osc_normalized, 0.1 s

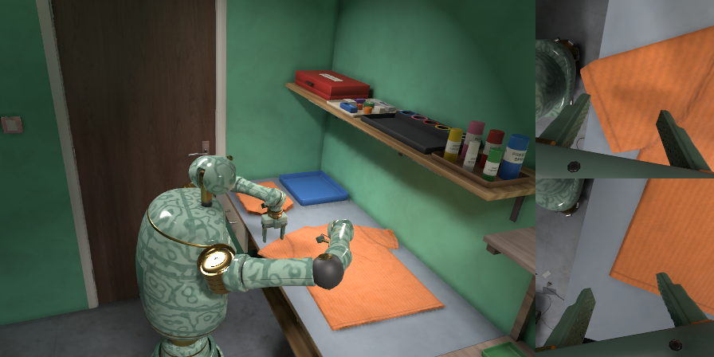R 513 -184 176, 0 0 -100, 84 55 0, 70. L 459 274 79, 0 0 -100, 100 1 0, 75. Base. Camera -153 -1194 1107, 33 85 -42, 94 -34 5

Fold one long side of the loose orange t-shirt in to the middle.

[0.019, -0.036, -0.077, -0.006, 0.004, -0.090, -0.20, 0.003, -0.003, -0.029, 0.000, 0.000, 0.000, -0.31, 0.000, 0.000, 0.000]
